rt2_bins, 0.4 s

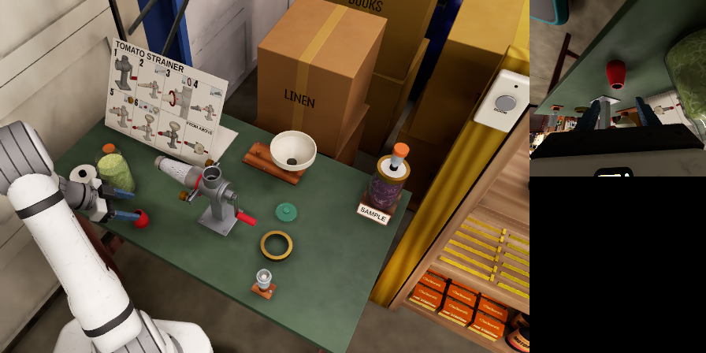R 467 149 93, 31 -64 -71, 89 45 0, 64. Camera -137 -260 1111, 59 4 -81, 9 -100 2

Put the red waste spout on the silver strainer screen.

0 128 128 122 129 127 128 107
